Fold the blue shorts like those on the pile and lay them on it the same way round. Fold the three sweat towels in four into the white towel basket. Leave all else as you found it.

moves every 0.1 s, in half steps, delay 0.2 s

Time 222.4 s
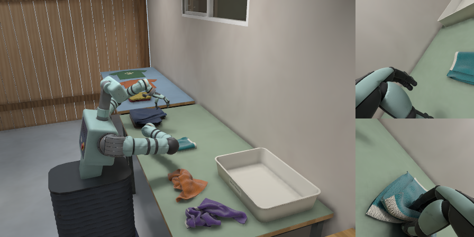C522 R480728685523597509590476536020t512522605i518555606m503555606e485687607 L468678734514599501401514497062t513498605i518424605m503423605e380672761

Rt502513496i500489497m501494498
Rt503524491i499481494m501490497
Rt504531486i499476490m501488495
R497502497
hold
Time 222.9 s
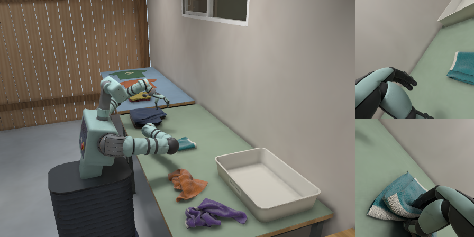C522 R480729685522597509590476536013t512528604i518554606m504555605e485687607 L468678734514599501401514497062t513498605i518424605m503423605e380672761

hold
R500504496m500490496
Rm500489496
hold
Rt505526487i502479491
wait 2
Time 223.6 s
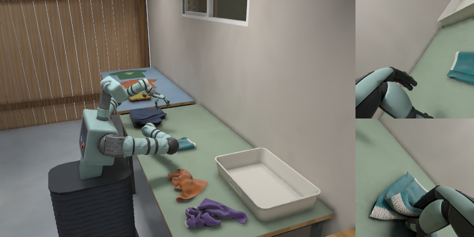C522 R479728686522597509590476537009t511531603i514552605m503553605e485687607 L468678734514599501401514497062t513498605i518424605m503423605e380672761

hold
Rt502528486i493482492m500490496
R496498498
R499490497500500500500
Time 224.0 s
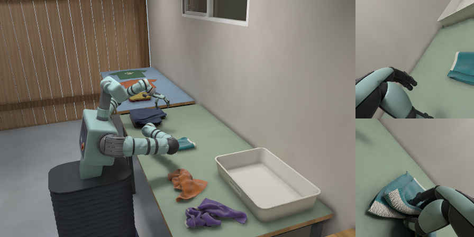C522 R480728685522597509590476536008t515530604i524549605m503552605e485687607 L468678733514599501401514497062t513498605i518424605m503423605e380672761

R501480498i493481492m501489496
R501470498501500498500
R503464499502500496500i494480491 L497496497
R504460500502502496500t504528486
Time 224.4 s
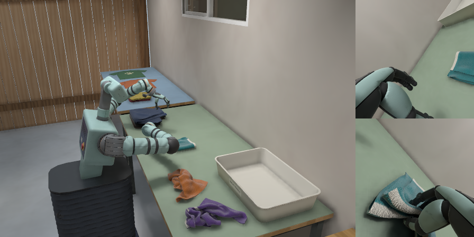C522 R480726686522597509590476536008t514530604i522550605m503552605e486686607 L468678734514599501401514497062t513498605i518424605m503423605e380672761

R506458500
R506458500501500498500t504529486
R510460502
R513460501502500496500i496479490m500489495
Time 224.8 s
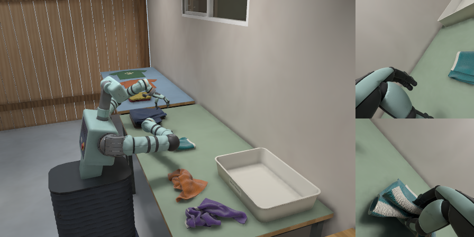C522 R481718686525596510590473535008t513530604i520550606m504551605e486682608 L468678734514599501401514497062t513498605i518424605m503423605e380672761

R514460502
R516462504501500498500
R517464505501500498500
R517466505502500496500
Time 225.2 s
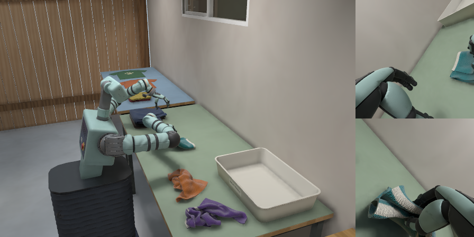C522 R484710687526596511589472535007t513531604i520550606m504551605e487677608 L468678734514599501401514497062t513498605i518424605m503423605e380672761

R516470504
R513476501
R509482499
hold
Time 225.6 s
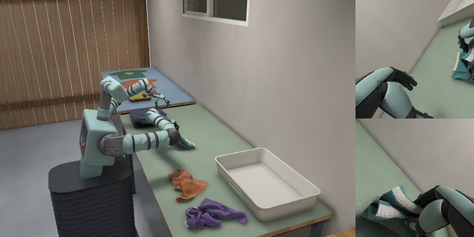C522 R488703689528595511589470535007t512531604i520550606m503551605e487674608 L468678734514599501401514497062t513498605i518424605m503423605e380672761

hold
hold
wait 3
R504486500501500498500
R510474502502500496500
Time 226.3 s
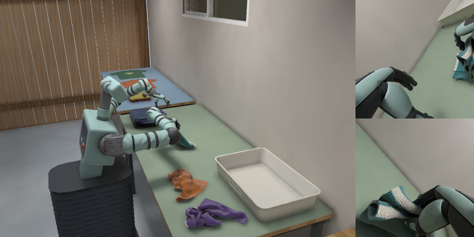C522 R490701689528595511589470535007t512531604i520550606m503551605e487673607 L468678734514599501401514497062t513498605i518424605m503423605e380672761

R512468503502500496500
R514468502502500496500
R516464502502500494500
R518462503504500495500
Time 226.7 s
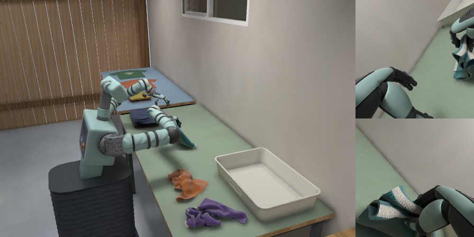C522 R492697690529595512588468535007t512531604i520550606m503552605e487671608 L468678734514599501401514497062t513498605i518424605m503423605e380672761

R519462501502498494500
R519462501502498494500
R521460502502500494500
R522458500502500494500
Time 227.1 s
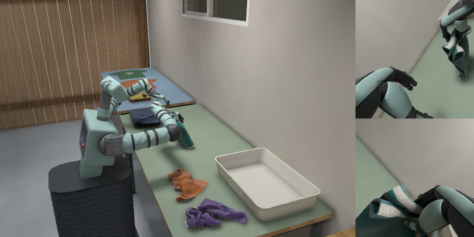C522 R496690691532594513587465535007t513531604i520550606m503552605e488667607 L468678734514599501401514497062t513498605i518424605m503423605e380672761

R523458501503500493500
R523458501505500493500
R525458497504500495500
R528460494502500494500
